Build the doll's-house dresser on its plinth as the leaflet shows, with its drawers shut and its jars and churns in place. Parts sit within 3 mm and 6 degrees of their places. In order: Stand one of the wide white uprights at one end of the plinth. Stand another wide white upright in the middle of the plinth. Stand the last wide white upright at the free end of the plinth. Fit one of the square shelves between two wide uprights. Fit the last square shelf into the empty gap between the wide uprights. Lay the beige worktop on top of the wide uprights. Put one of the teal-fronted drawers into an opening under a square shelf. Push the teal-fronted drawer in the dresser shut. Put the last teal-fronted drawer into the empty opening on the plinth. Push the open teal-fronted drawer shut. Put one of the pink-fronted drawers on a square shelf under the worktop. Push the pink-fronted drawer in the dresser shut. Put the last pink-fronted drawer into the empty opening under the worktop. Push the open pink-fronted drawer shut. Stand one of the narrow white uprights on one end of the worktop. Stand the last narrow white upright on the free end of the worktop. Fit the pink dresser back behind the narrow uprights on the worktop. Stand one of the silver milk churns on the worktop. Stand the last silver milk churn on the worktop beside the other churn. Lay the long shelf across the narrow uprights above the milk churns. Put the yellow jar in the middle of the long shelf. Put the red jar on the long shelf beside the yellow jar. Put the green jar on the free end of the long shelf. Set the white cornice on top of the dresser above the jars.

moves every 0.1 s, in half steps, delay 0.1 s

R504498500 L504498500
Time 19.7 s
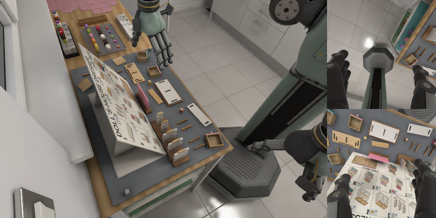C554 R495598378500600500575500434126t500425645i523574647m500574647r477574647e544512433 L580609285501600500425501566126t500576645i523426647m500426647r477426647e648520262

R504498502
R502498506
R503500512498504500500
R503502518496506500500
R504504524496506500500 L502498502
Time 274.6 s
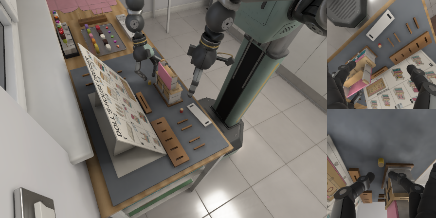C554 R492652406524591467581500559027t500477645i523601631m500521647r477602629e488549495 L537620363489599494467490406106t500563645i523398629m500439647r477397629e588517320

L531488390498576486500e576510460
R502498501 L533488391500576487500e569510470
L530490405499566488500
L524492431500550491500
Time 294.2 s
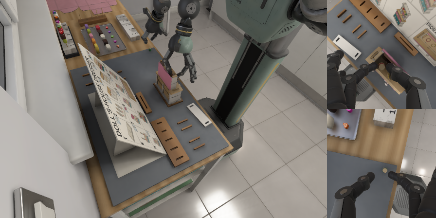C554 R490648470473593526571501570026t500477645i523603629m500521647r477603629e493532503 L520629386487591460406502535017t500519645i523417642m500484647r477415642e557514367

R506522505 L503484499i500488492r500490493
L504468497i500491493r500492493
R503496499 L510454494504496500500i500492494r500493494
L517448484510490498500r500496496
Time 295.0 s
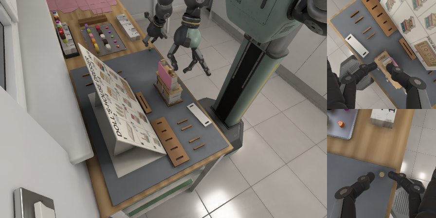C554 R490653471471591528571501571026t500477645i523603629m500521647r477603629e491537498 L526616377492595471402498520018t500519645i523398630m500483647r477403634e568507352

L544502401521460504500e578516387
L547502400521460502500e586526394
L547502400520458501500r500496497e592530403
L546502398518458500500e595534416
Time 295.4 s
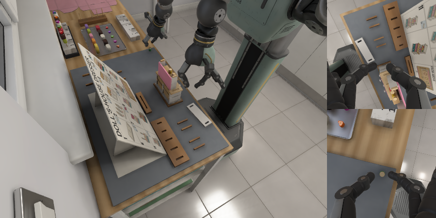C554 R490653471471591528571501571026t500477645i523603629m500521647r477603629e491536499 L535616357496599484401494489018t500519645i523397629m500483647r477405636e585509328

L544502401519458498500e592536430
L542502409517460497500r500496496
L534500430513470497500r500496496
L522500453508480497500
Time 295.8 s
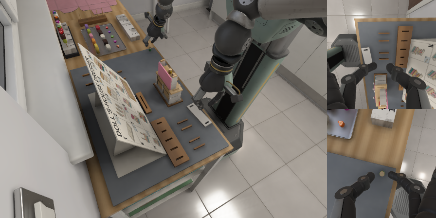C554 R491652471471591528571501571026t500477645i523603629m500521647r477603629e491537499 L544617336500600497409498459018t500519645i523397629m500483647r477401633e607517312

L512498477r500497498
hold
L501498503498500499500r500496496
hold
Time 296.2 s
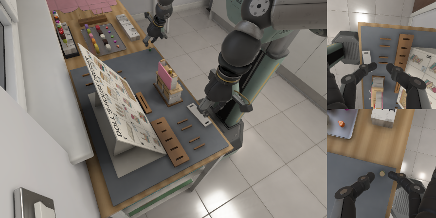C554 R490652471471591528571501571026t500477645i523603629m500521647r477603629e491537499 L546617332500600500411500454018t500519645i523397629m500483647r477400631e613520309

R502502501 Lr500498498
R504518502
R504532502
R503536504
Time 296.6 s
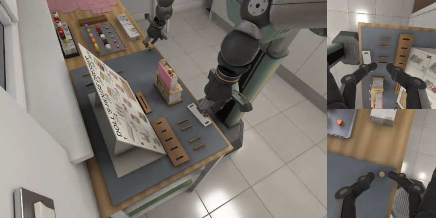C554 R491655471471591528571501571026t500477645i523603629m500521647r477603629e490538498 L546617332501600500411500454018t500519645i523397629m500483647r477397629e612520309

R501528503
R502514501
hold
hold
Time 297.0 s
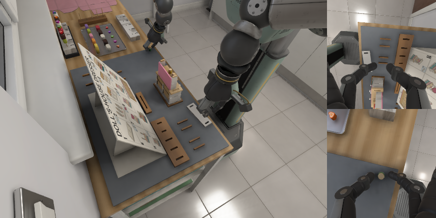C554 R491660471471591528571501571026t500477645i523603629m500521647r477603629e489542496 L546617332501600500411501454018t500519645i523397629m500483647r477397629e612520309

Rt500503500m500498500
Rt500506500m500495500
hold
Rt500506500m500495500
Rt500506500m500495500
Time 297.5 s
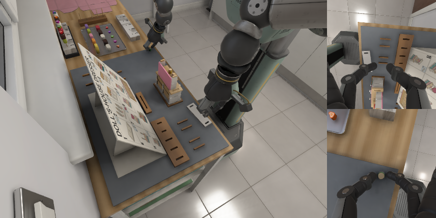C554 R491660471471591528571501571018t500481645i523603629m500517647r477603629e489542496 L546617332501600500411500454018t500519645i523397629m500483647r477397629e612520309

Rt500506500m500495500
Rt500506500m500495500
Rt500502499m500498499
Rt500504498i500499501m500493497r500498502
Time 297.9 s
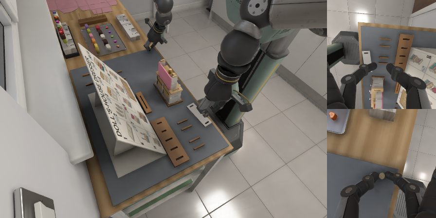C554 R491660471471591528571501571010t500486646i523603629m500514647r477603629e489542496 L546617332501600500411500454018t500519645i523397629m500483647r477397629e612520309

Rt500507497i500495504m500489495r500494505
Rt500507497i500493506
Rt500507497r500494505
Ri500494505r500494505
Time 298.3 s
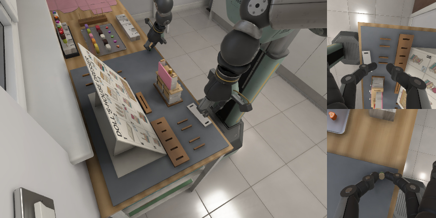C554 R491660471471591528571501571009t500487645i523598633m500513646r477598633e489542496 L546617332501600500411500454018t500519645i523397629m500483647r477397629e612520309

Ri500494505r500494505
Ri500493505r500493505
R502498501
R502484501
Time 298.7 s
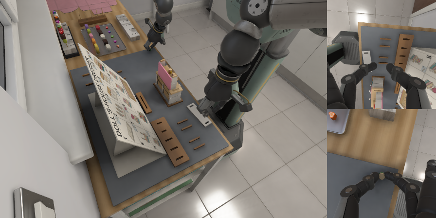C554 R491660471471591528571501571008t500487645i523591639m500513646r477591639e489542496 L546617332501600500411500454018t500519645i523397629m500483647r477397629e612520309

R503470499i500497502r500496502e505474507
R509464487498496499500r500496502e508470493
R517462471500492500500r500495503
R530460446501488498500r500495503
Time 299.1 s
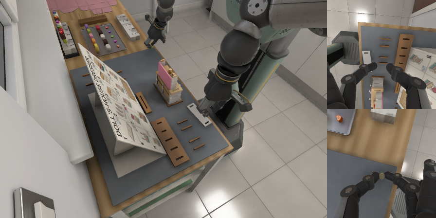C554 R492654469470592527569501572008t500487645i523588641m500513646r477586641e490538497 L546617332501600500411500454018t500519645i523397629m500483647r477397629e612520309

R540456426501484498500
R546452415498480499500
R545450413498478499500e522458417
R547450412500480500500e538438405
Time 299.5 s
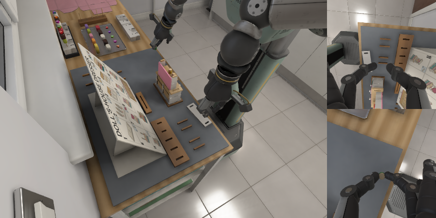C554 R500645453468592523559501581008t500487645i523587641m500513646r477582644e492532483 L546617332501600500411501454018t500519645i523397629m500483647r477397629e612520309

R546452414500480500500e546440411
R546452414500480500500e544450428
R545450413500480500500e556444430
R545452413500482500500e561446434
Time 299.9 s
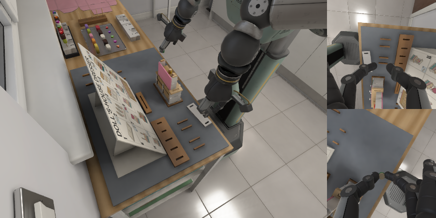C554 R510634433465592518546501589008t500487645i523587641m500513646r477582644e501519464 L546617332501600500411501454018t500519645i523397629m500483647r477397629e612520309

R544454415500484500500e552462446
R541454411500484500500e547474452
R532456411500484500500e543482455
R514466411500486500500e536490460
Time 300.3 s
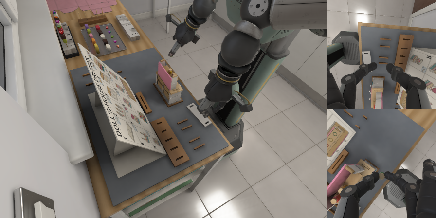C554 R519624414462592514535500594008t500487645i523587641m500513646r477582644e514510451 L547617332501600500411501454018t500519645i523397629m500483647r477397629e612520309

R495480421499486502500
R484496447499490502500
R478510473497494501500
R473522495
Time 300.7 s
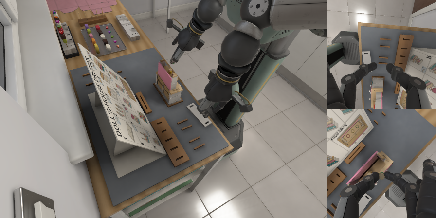C554 R518621399461591511527500596008t500487645i523587641m500513646r477582644e521509443 L546617332501600500411500454018t500519645i523397629m500483647r477397629e612520309

R476526508
R486518506500500500500
hold
hold
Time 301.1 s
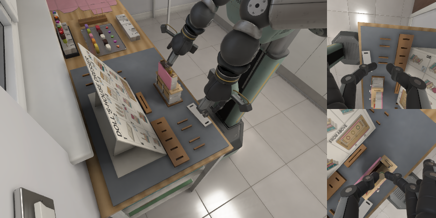C554 R513625399461591510526500597008t500487645i523587641m500513646r477582644e518513442 L546617332501600500411500454018t500519645i523397629m500483647r477397629e612520309

hold
R502498505
hold
R498502504503500504500
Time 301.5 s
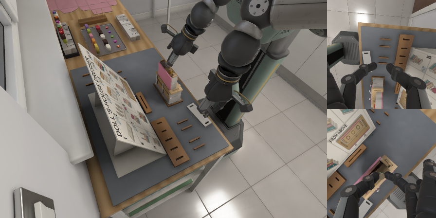C554 R514625399461591510526500597008t500487645i523587641m500513646r477582644e518513442 L547617332501600500411500454018t500519645i523397629m500483647r477397629e612520309

R496506503510500512500
R497510501513500514500
R499512502509500509500
R501510503
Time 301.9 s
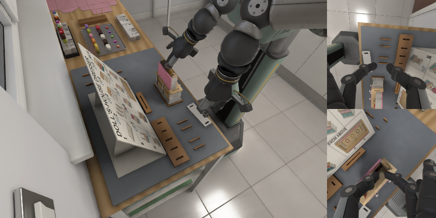C554 R513627399454587516526496596008t500487645i523587641m500513646r477582644e522514437 L547617332501600500411500454018t500519645i523397629m500483647r477397629e612520309

hold
hold
hold
hold
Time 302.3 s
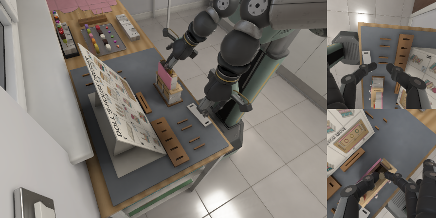C554 R513628399454587517526495596008t500487645i523587641m500513646r477582644e523515435 L546617332501600500411500454018t500519645i523397629m500483647r477397629e612520309

hold
hold
R499500506
hold
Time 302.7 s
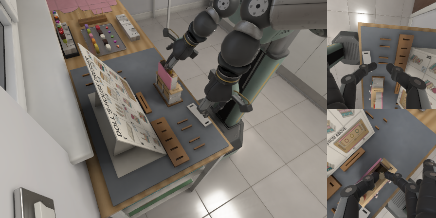C554 R513628399454587517526495596008t500487645i523587641m500513646r477582644e523515435 L546617332501600500411500454018t500519645i523397629m500483647r477397629e612520309

hold
hold
Rt500505498m500492497
Rt500502499m500497499
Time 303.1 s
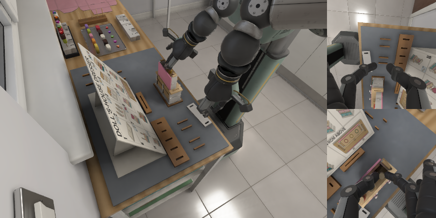C554 R513628399454587517526495596008t500487645i523587641m500513646r477582644e522515435 L546617332501600500411500454018t500519645i523397629m500483647r477397629e612520309

Rt500499500m500501500
hold
Rt500499500m500501500
Rt500499500m500501500
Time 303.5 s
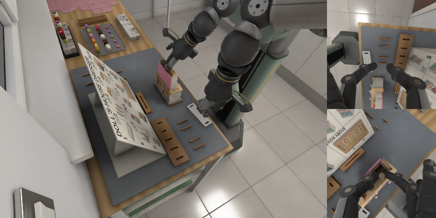C554 R513628399454587517526495596011t500486645i523587641m500515647r477582644e522515435 L546617332501600500411500454018t500519645i523397629m500483647r477397629e612520309

Rt500497500m500503500
Rt500496500
R501498503t500497500
Ri500507495m500501500r500509494
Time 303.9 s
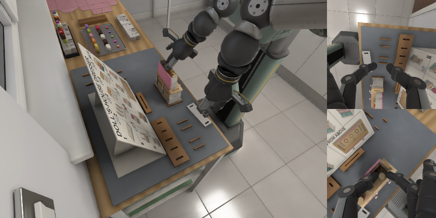C554 R513628399454587517526495596016t500483645i523587641m500517647r477582644e522515435 L546617332501600500411500454018t500519645i523397629m500483647r477397629e612520309

Rt500499500i500511492r500512493
Ri500511491m500499500r500513492
R501496503i500508494r500512491
R501486503i500506495r500509492
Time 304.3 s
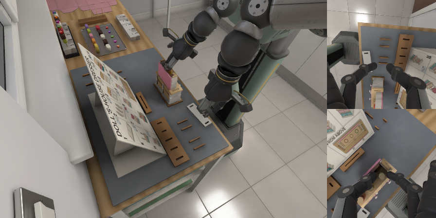C554 R513628399454587517526495596018t500482645i523597634m500517647r477594637e522515435 L546617332501600500411500454018t500519645i523397629m500483647r477397629e612520309

R501474503i500505496r500507494
R503470504
R503470504
R501482503r500504496
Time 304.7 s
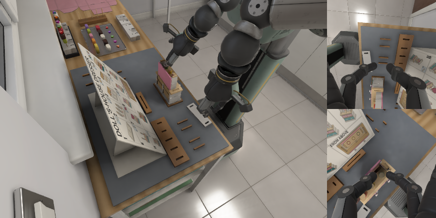C554 R513623399454587517526495596017t500482645i523602630m500517647r477600632e523513437 L546617332501600500411500454018t500519645i523397629m500483647r477397629e612520309

R501494503
hold
hold
Rr500502498
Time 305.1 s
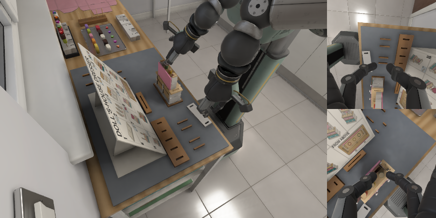C554 R513622399454587517526495596017t500482645i523602630m500517647r477599632e523511438 L546617332501600500411500454018t500519645i523397629m500483647r477397629e612520309

R508492506498494499500t500497500m500503500
R520480510498482495500t500493500m500507500
R535474511500468491500t500491500m500509500e498468535
R550476512498456490500r500503498e498466539
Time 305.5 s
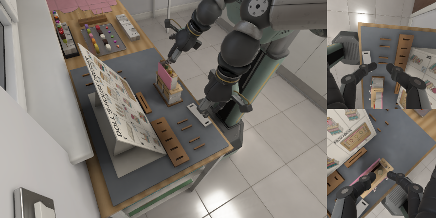C554 R515619400455588512517495598024t500478645i523602630m500520647r477598633e523509441 L546617332501600500411501454018t500519645i523397629m500483647r477397629e612520309

R554494505497450489500e493482532
R547520495496446491500r500504496
R524544488496446494500r500503497
R497560487496446495500
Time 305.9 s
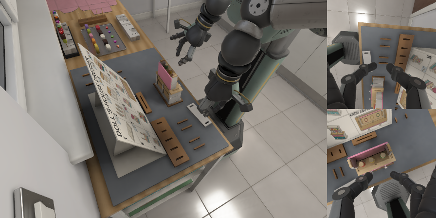C554 R526620399459591493478498598035t500473645i523602630m500526647r477601631e522505447 L547617332501600500411500454018t500519645i523397629m500483647r477397629e612520309

R482558491495456497500
R486548497496474500500
R495530502497490501500
hold
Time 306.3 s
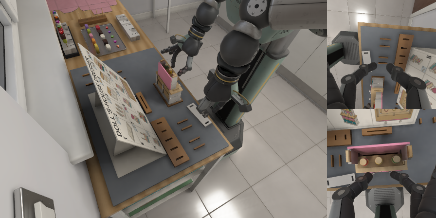C554 R523632397464591481453500588036t500472645i523602630m500526647r477602629e514513448 L546617332501600500411501454018t500519645i523397629m500483647r477397629e612520309

hold
R501498503500500500500
hold
hold
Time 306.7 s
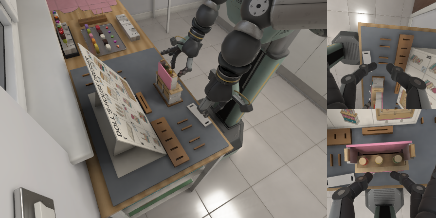C554 R523633397464591480452500588036t500472645i523602630m500526647r477602629e513514447 L547617332501600500411500454018t500519645i523397629m500483647r477397629e612520309

hold
R507490522496512494500 L494498521501492503500t500502500m500498500
R509480545493528487500 L482498545503484508500
R495474572490548479500e470482581 L468498571503476511500
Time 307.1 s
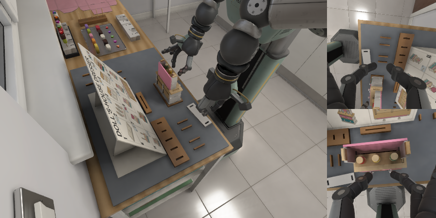C554 R524632399466592481458503591036t500472645i523602630m500526647r477602629e512514449 L545617334499600500413500450019t500519645i523397629m500483647r477397629e611520309

R479472588490564472500e459486616 L458498591506470514500e457494514
R455474592490572470500e452500642 L455500601507466517500e451494517
R437478589492574471500e459512650 L454500602507466517500e447498520
R426480583494574472500e473518646 L455502601510466516500e441502524
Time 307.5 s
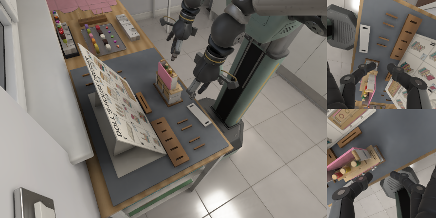C554 R517626418477597488507514599036t500472645i523602629m500526647r477602629e504511472 L536617353488599502427493432021t500521645i523397629m500481647r477397629e603519312

R425480576498572474500e486520628 L456500599512466515500e439502527
R423480575500572478500e489536613 L456500599514466516500e436502532
R424478573503568481500e492546599 L457500597514466516500e435504539
R421476574504566484500e501536581 L455500601515466514500e431506543
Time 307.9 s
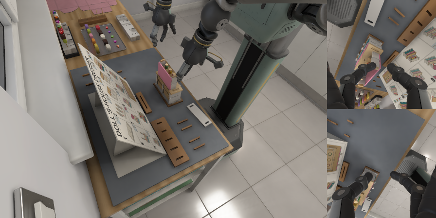C554 R500622434491599494559510580036t500472645i523602629m500526647r477602629e500516502 L525618375475597506448492415022t500521645i523397629m500481647r477397629e590518318

R427478568505560487500e507518556 L455500596515468514500e433508547
R441482553505546489500 L462500588516470513500e438508547
R462486535505530494500 L469502574514476512500e450510542
R483492516504516497500 L481512546510484507500e463514528
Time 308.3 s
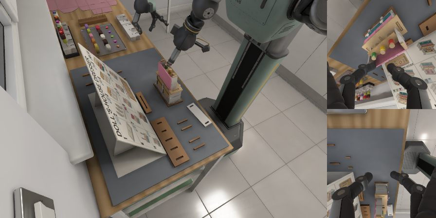C554 R486618448501600498586500551036t500472645i523602629m500526647r477602629e501522516 L515618395465593508470497405022t500521645i523397629m500481647r477397629e575519329

L492520520506492505500
L499512506
R504498497
L503498499500500500500
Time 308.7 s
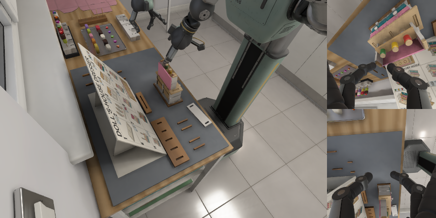C554 R484618449501600500588499547036t500472645i523602629m500526647r477602629e502522517 L513621400461592510475500403022t500521645i523397629m500481647r477397629e569522333

hold
L503500499
hold
R504498497
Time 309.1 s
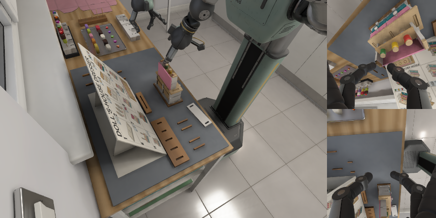C554 R484618449501600499588499547036t500472645i523602629m500526647r477602629e502522517 L513621400461592510475500403022t500521645i523397629m500481647r477397629e569522333

R505498496
L504500500
hold
hold
